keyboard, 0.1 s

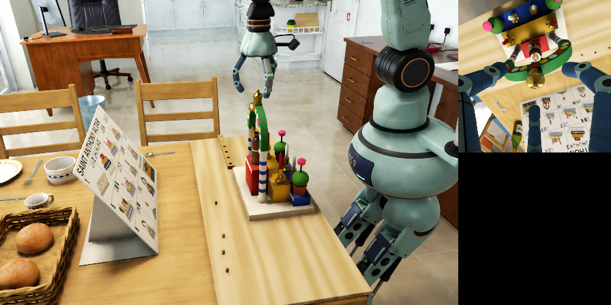R 73 312 957, 1 100 -1, -65 0 -76, 79, tips 0 -48 147, 41 24 147, -41 24 147. Base. Camera 663, -1 47 88, 100 2 0

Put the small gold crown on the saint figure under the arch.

> d7 r13 w1
